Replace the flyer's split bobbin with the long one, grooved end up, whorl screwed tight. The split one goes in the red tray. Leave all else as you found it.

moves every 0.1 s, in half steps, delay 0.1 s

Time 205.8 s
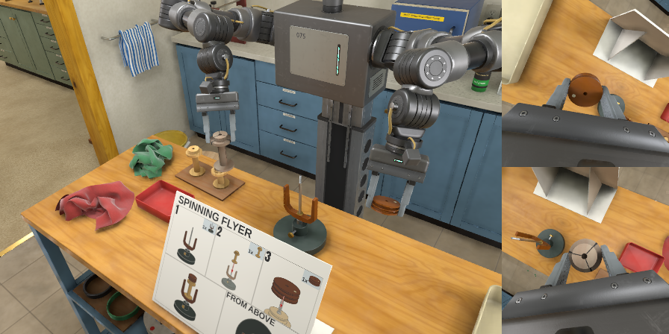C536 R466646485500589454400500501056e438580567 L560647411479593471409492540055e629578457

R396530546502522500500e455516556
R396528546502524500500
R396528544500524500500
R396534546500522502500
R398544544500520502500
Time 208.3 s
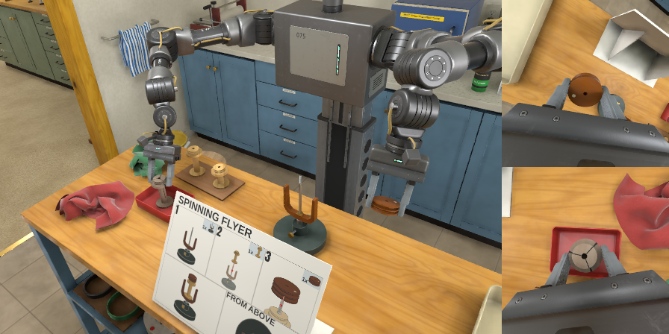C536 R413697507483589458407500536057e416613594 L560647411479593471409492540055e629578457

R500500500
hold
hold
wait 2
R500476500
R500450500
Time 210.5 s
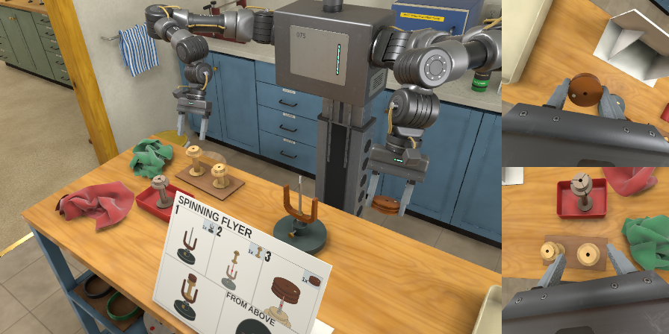C536 R436678547481588457409500541076e412600620 L560647411479593471409492540055e629578457

hold
hold
R500522502500500500496
R501546504
R501560504
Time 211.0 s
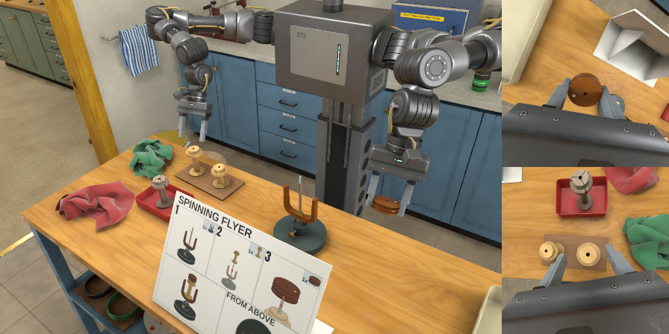C536 R437681547481589458409500541072e411601620 L560647411479593471409492540055e629578457

R500560500
R500554500
R500544502
R500526502
hold
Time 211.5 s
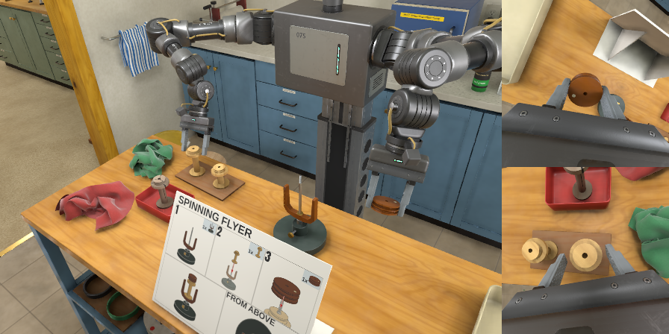C536 R437695547481589458409500541072e411612620 L560647411479593471409492540055e629578457

hold
R500498500500500500460
R502498500500500500460
R502500500500500500460
R500500500500500500460
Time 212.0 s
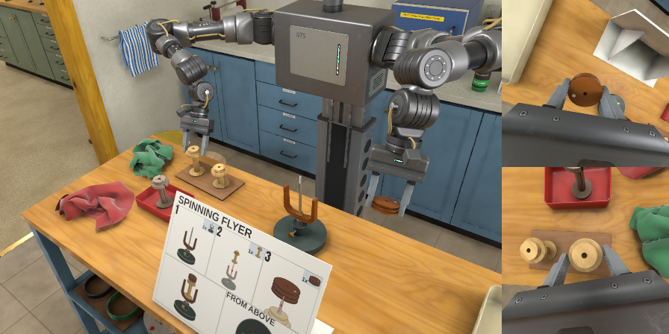C536 R437695547481589458409500541056e411613620 L560647411479593471409492540055e629578457

R500500500500500500490
R500500500500500500490
R500500500500500500490
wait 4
R500478500
R500452500
R500424500e502442502
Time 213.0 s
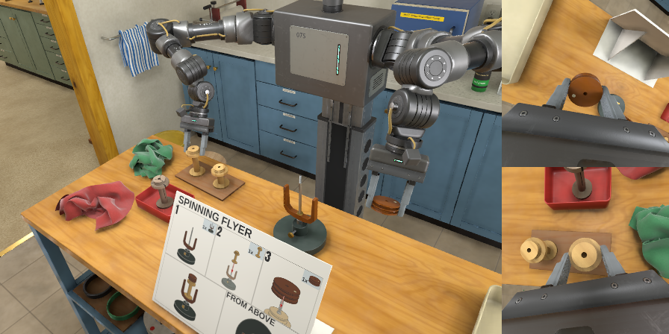C536 R437694547481589458409500541055e411612620 L560647411479593471409492540055e629578457

R504408497e504428501
R512398490500496500500e509420494
R523396478500492500500
R538406461500486500500
R553418444500480500500
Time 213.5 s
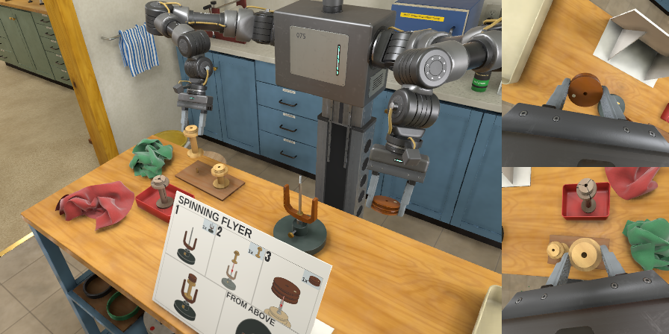C536 R439671545482588457408500539055e413595619 L560647411479593471409492540055e629579457

R565436432502476500500
R573450427500476500500
R576458424500474500500e532458417
R576460424500472500500e537462421
R576460424500472500500e538470424
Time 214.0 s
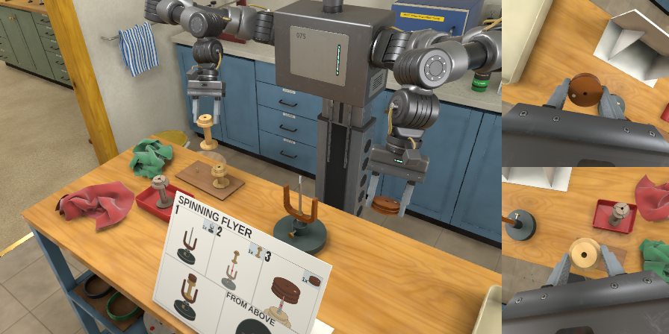C536 R456655528491589455402500519054e419581601 L560647411479593471409492540055e629578457

R576462424498474500500e538476428
R576462424498474498500e541476432
R576462424498472498500
R578460424500472500500
R576462426500474500500
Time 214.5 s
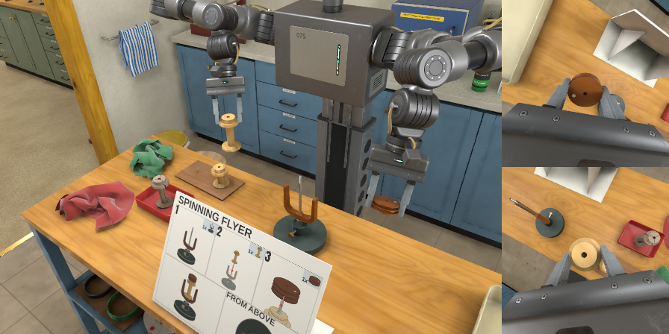C536 R476645508503589454400500495054e430574582 L560647411479593471409492540055e629578457

R576462426498474500500
R576462424498474500500
R576464424498476500500
R576468424498478498500
R578474424500482498500e579484442
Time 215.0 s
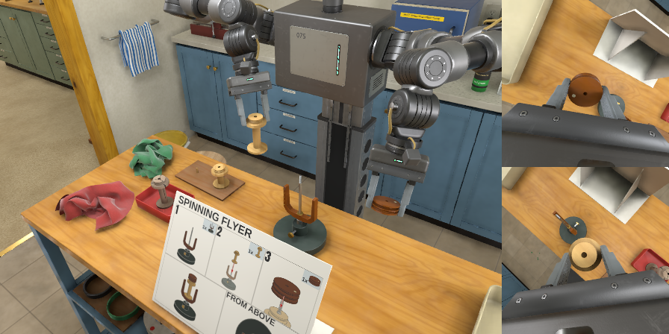C536 R496635489513589456404500471054e446570565 L560647411479593471409492540055e629578457

R578478422500486500500
R578486422498492500500
R574496424
R558512439498500500500
R540526459
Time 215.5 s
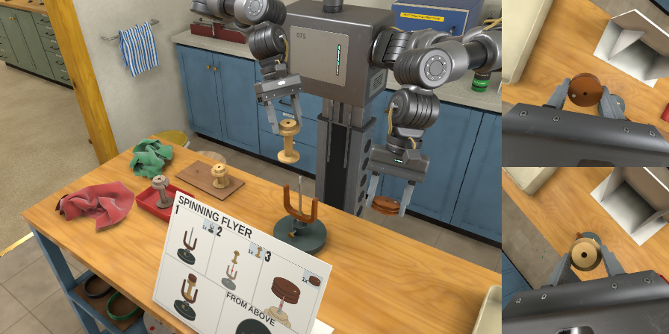C536 R516631469518589458408501461054e469568550 L560647411479593471409492540055e629578457

R519536480
R503538495
R496526501
hold
hold
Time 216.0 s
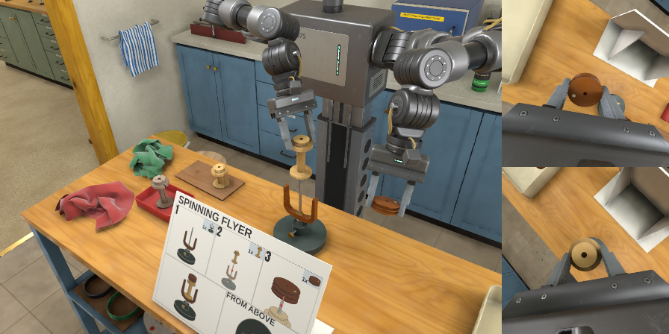C536 R522639463518588457408500461054e475574544 L560647411479593471409492540055e629579457

R502498502
hold
hold
hold
R498500500
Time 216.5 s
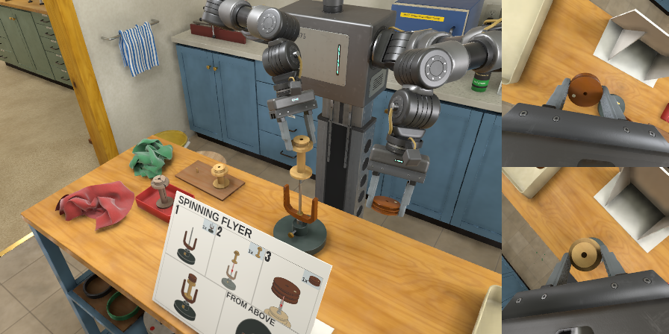C536 R522639463518588457408500461054e475574544 L560647411479593471409492540055e629578457

hold
hold
hold
R498502502
R498506500
R498512500
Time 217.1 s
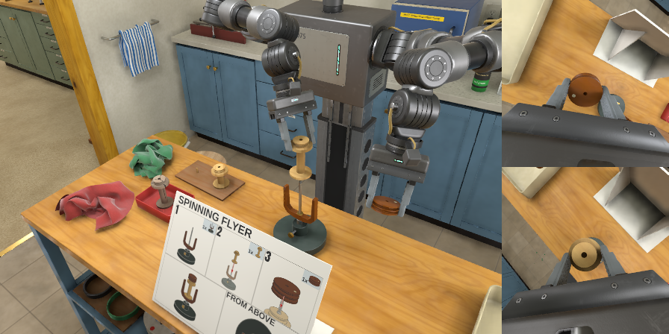C536 R522639463518588457408500461054e474574544 L560647411479593471409492540055e629578457

R500518500
R498522500
R496524499
R496522501
R498518500
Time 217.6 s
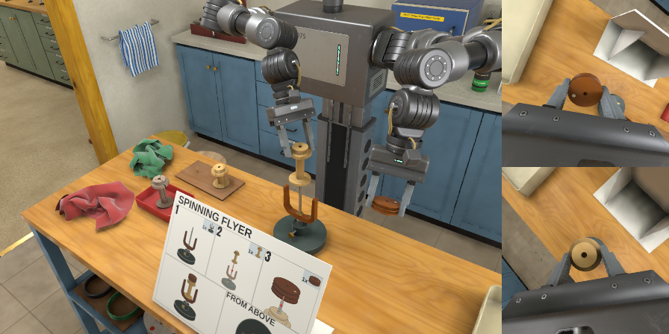C536 R521644463518588457408500461054e473577543 L560647411479593471409492540055e629578457

R500510502
R502504502
R503502504
R505502503
R505502503
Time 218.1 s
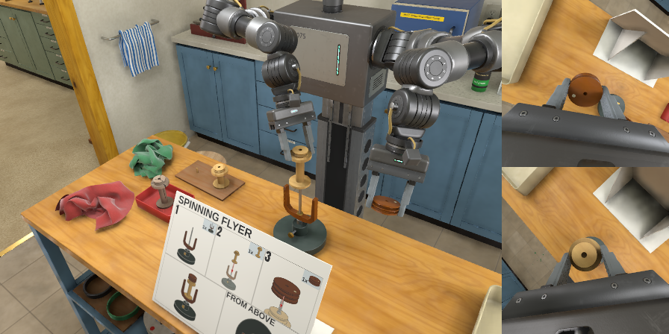C536 R521646463518588457408500461054e473578543 L560647411479593471409492540055e629578457

R504504501
hold
R498502500
R496502501
hold
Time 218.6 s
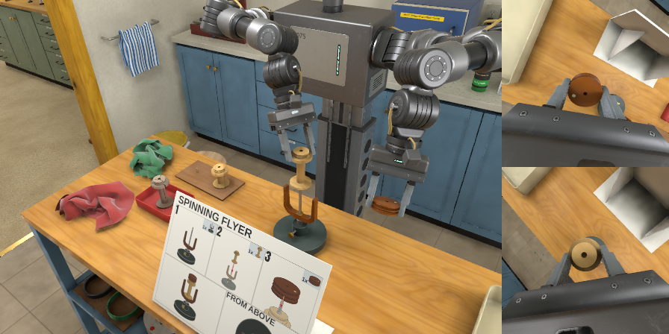C536 R522647463518589457408500461054e473579543 L560647411479593471409492540055e629579457

hold
hold
R500526500
R500554500
R500578502
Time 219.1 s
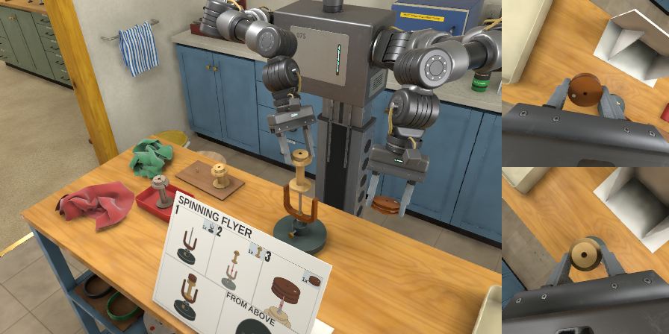C536 R521651463518589457408500461054e473580542 L560647411479593471409492540055e629578457

R498584500
R500580500
R500570502
R500550502
R500532502500500500518
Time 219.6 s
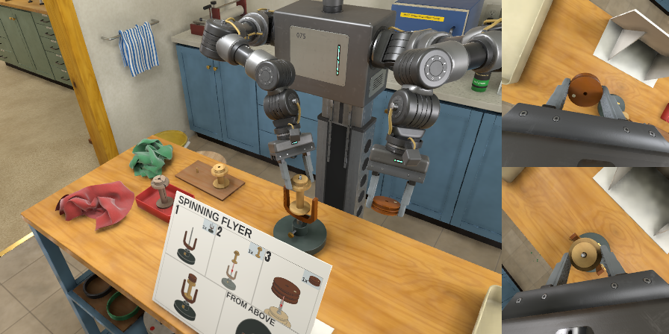C536 R521671463518589457408500461054e471593539 L560647411479593471409492540055e629578457

hold
hold
R500500500
hold
hold
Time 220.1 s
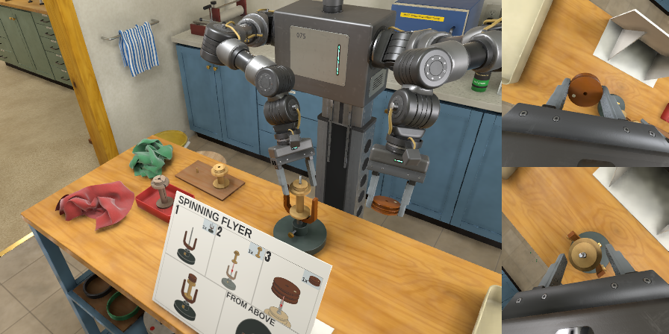C536 R521673463518589457408500461072e471596539 L560647411479593471409492540055e629578457

R500500502
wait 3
R499474504 L485502521501504496500
R495448509 L469504544505508493500
R489422518 L451504567508514488500
R479416530500502500500 L439504582510518486500e435474499
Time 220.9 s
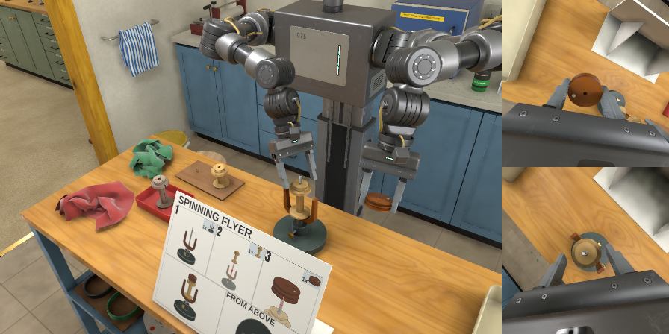C536 R521667464518589457408500461072e470592539 L556648416481595474410494543055e627578457

R462430549502508500500 L436506586509518484500e427472502
R446452566502512500500 L436506588512520486500e423476503
R436472578502514502500 L436508588512520486500e422482505
R433482581502516502500 L436508586512520488500e420480510
R431486583504516499500e435474560 L436508586514520487500e416472519
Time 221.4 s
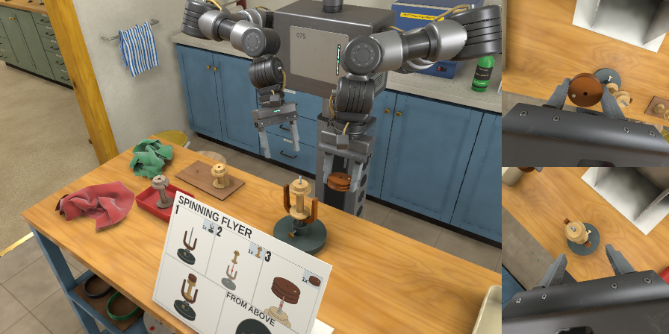C536 R509652479514589456405500470072e458581550 L540650438490598485419500558055e608572457

R431484583504516499500 L438506586514520487500e417472523
R431484583504516501500 L440506586512520490500e418486520
R431486583504516501500 L443510581513518492500e424498517
R433486581504516501500 L456520560511514492500
R436486578504516499500 L472530537507508495500
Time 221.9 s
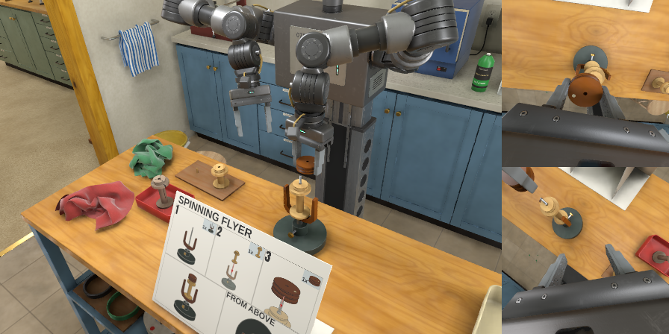C536 R491648500507590457401500484072e442575566 L524652460498600498430500571055e587567462

R448488564504512499500 L487538518
R463494547504510501500 L497536505
R482498525 L502524500500502502500
hold
R500500500500500500500
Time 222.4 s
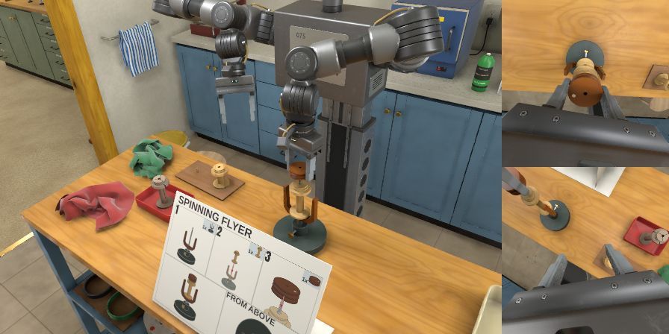C536 R481646512503591458400500492072e433572579 L521660463500600500432500573055e580572461

R498500500
hold
L500504502
L502510502500500498500
L502518500
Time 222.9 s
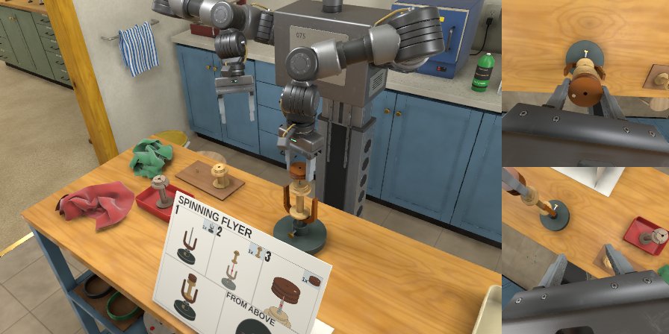C536 R481646512503591458400500492072e432572580 L521661463500600500432500573055e581572461

L500520500
L500522500
L500522502
L500518500500526500500e496502501
L500508500500574500500e497488507
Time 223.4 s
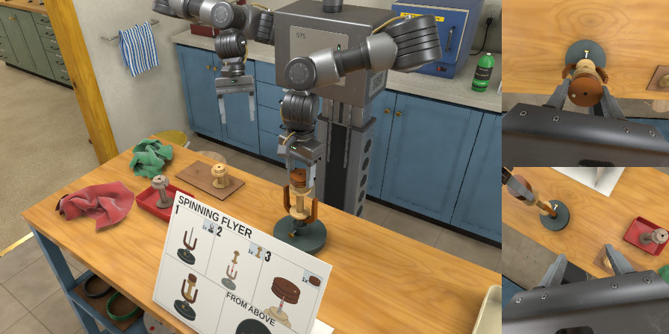C536 R481646512503591458400500492072e432572580 L521666463500600500433500574055e579575460

L500502500500610500500e496480511
L500502500500620500500
R500500500 L500502500500622500500
L500502500500622500500
L500502500500624500500
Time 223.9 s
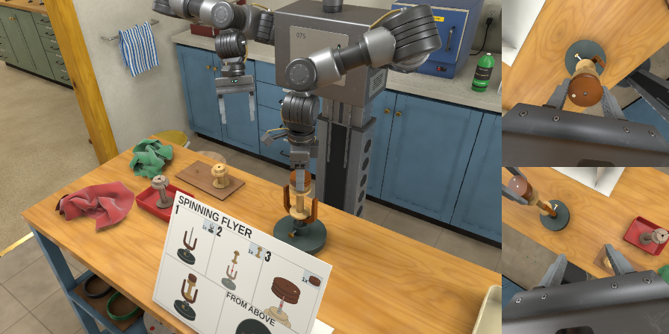C536 R481646512503591458400500492072e432572580 L521666463500600500524500597055e578572462

L500502500500622500500e498496502
L500502500500624500500e500502498
L500502500500622500500
L500502500500622500500
L500502500500622500500e500508498
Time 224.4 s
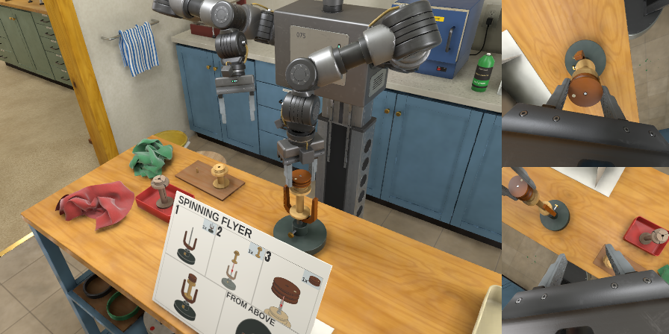C536 R481646512503591458400500492072e432572580 L522666463500600500598500522055e578570463

L500502500500624500500
L500502500500622500500e498504498
L500502500500622498500e498504498
L500502500500622498500
L500502500500624500500e498502500
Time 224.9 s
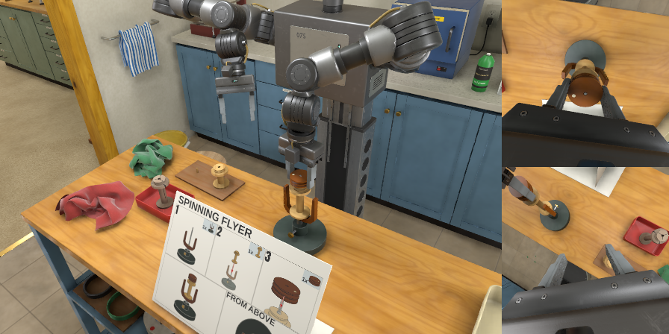C536 R481646512503591458400500492072e432572580 L522667463500600500564500423055e578571462

L498502500500622500500
L498502500500624498500e494498503
L498502500500622500500e498506498
L498502500500624500500
L498502500500622500500e499506496
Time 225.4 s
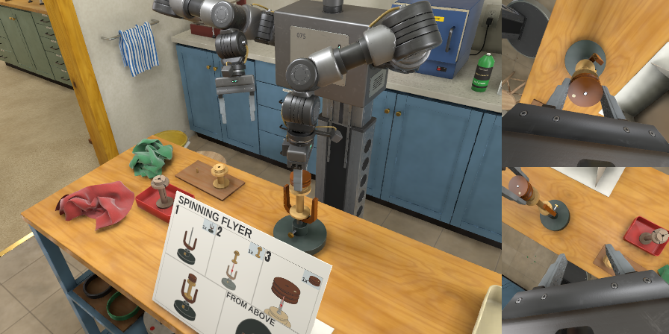C536 R481646512503591458400500492072e433573580 L522667463500600500460500408055e578570463

L498502500500622500500
L500502500500624500500
L500502500500624500500
L500502500500624500500
L500502500500596500500
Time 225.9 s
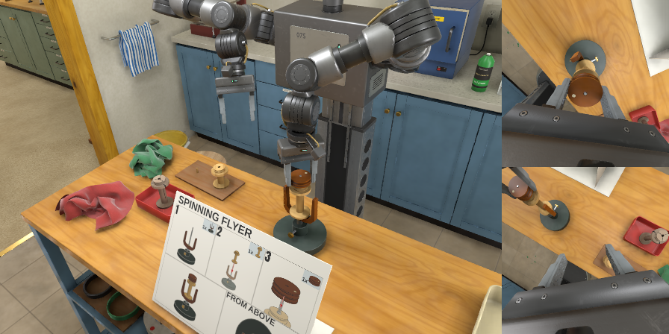C536 R481646512503591458400500492072e432572580 L522667463500600500400500494055e578569464

L500502500500550500500
hold
hold
hold
L500502500500450500511
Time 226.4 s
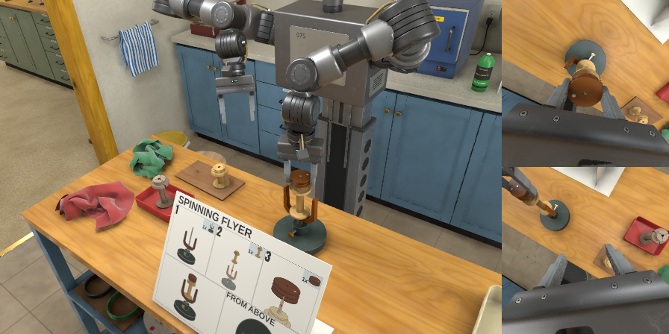C536 R481646512503591458400500492072e432572580 L522667463500600500404500527055e577567465

L500502500500400500500
L500502500500374500500
L500500500500372500500e505516491
L500500500500374500500
L498498502498376500500
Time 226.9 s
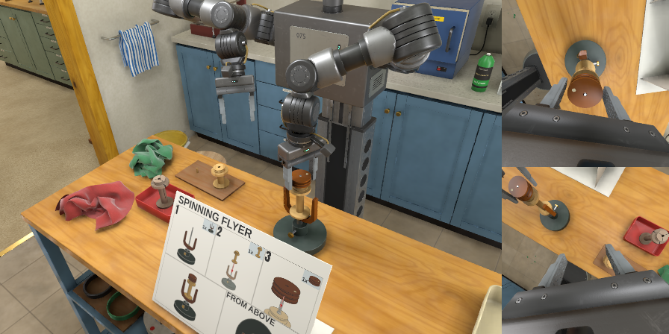C536 R481646512503591458400500492072e433572580 L522667463500600500419500441066e578571462

L500498502498376500500
L500500500500376500500
L500500498500376500500e503516491
L500502500500376500500
L500500502500374500500
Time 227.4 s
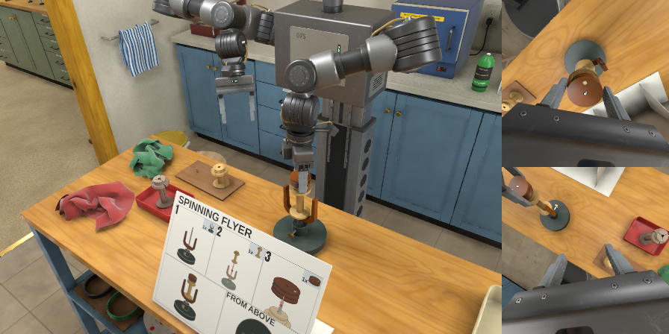C536 R481646512503591458400500492072e433572580 L521667463500600500517500401066e579576460

L500500502500374500500e500504498
L500500500500376500500e498494502
L500500500498376500500
L500500500500374500500e500500500
L500500500500374500500e500496502
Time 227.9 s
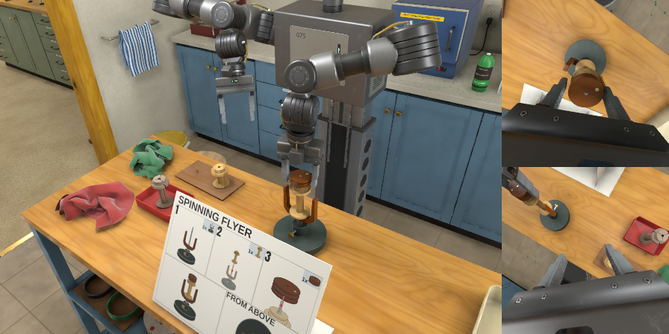C536 R481646512503591458400500492072e432572580 L521667463500600500596500473066e579578459

L500498500500376500500
L500500502500376500500e500500500
L502500500500376500500e500496502
L502500500500376500500
L500498500500374500500e500500500
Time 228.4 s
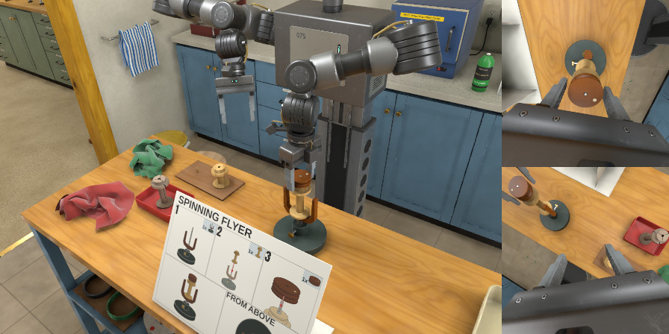C536 R481646512503591458400500492072e433572580 L522667463500600500566500575066e579578459

L500500500500374500500e498496502
L500500500500374500500e496494503
L500500502500390500460e498494502
L500498500500474500460
L500500500500566500460
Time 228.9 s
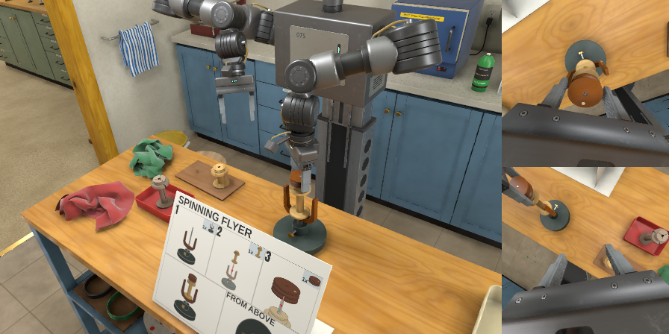C536 R481646512503591458400500492072e432572580 L521667463500600500471500596057e579577459

L500500500500616500490e496480511
L500500500500624500490
L500500500500626500490
L500500500500626500500e494478513
L500500500500624500500
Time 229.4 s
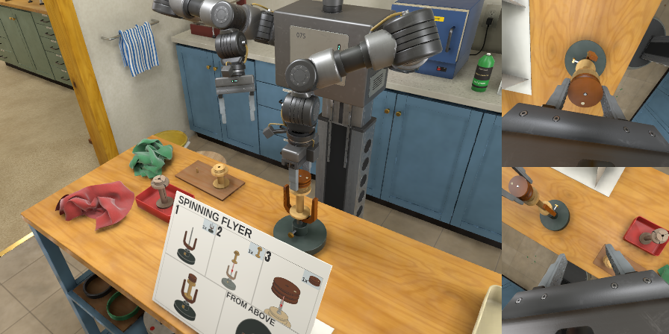C536 R481646512503591458400500492072e433572580 L521667463500600500566500575055e579573461

L500500500500624498500e497494505
L500500500500626498500
L500500500500626500500e500502498
L500500500500624500500
L500500500500626498500
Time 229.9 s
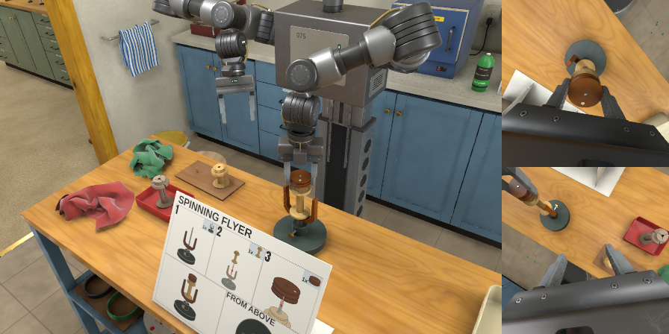C536 R481646512503591458400500492072e433572580 L522667463500600500596500473055e578571462

L500500500500626498500e498506498
L500500500500626500500
L498500500500624500500
L498500500500624498500e494498503
L498500500500626500500
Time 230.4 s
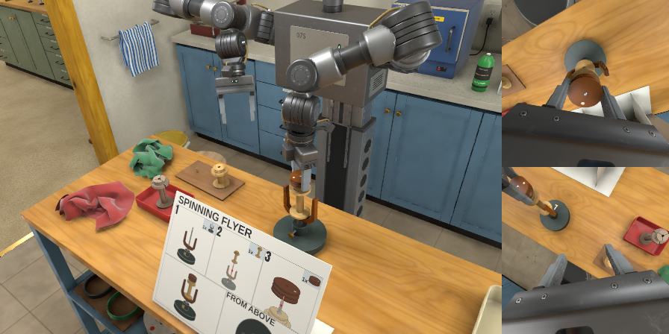C536 R481646512503591458400500492072e433572580 L522667463500600500518500402055e578570463

L498500500500626500500e500504498
L498500500500624500500
L498500500500624500500e500504498
L498500500500626500500e500504498
L498500500500626500500
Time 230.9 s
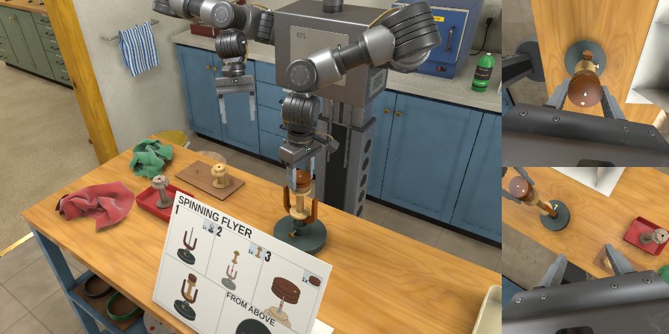C536 R481646512503591458400500492072e432572580 L522667463500600500419500442055e578570463

L498502500500624500500
L500502500500618500500
L500500500500576500500
L500500502500530500500
hold
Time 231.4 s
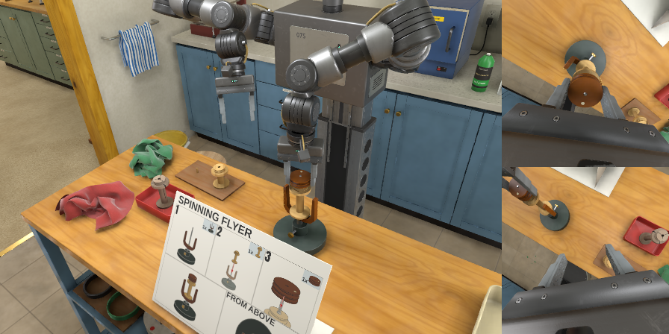C536 R481646512503591458400500492072e432572580 L521667463500600500404500526055e577568464

hold
hold
L500500502500450500511
L500500502500400500500
L500500502500374500500
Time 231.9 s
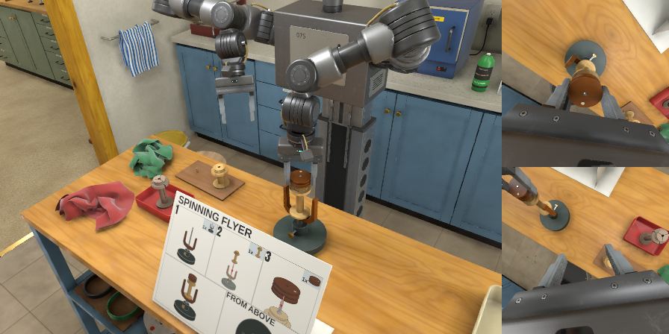C536 R481646512503591458400500492072e432572580 L522667463500600500400500506055e577569464

L500502500500372500500e502518489
L500500500500374500500
L500500500500374500500
L500500500500376500500
L500500500498374500500
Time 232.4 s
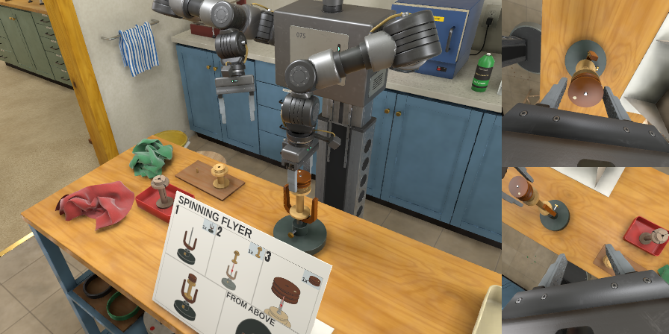C536 R481646512503591458400500492072e432572580 L521667463500600500452500412066e579574461

L500500500498374500500e503516493
L500500502500376500500
L500500502500376500500e501514494
L500500500500376500500e500498500
L500500498500376500500
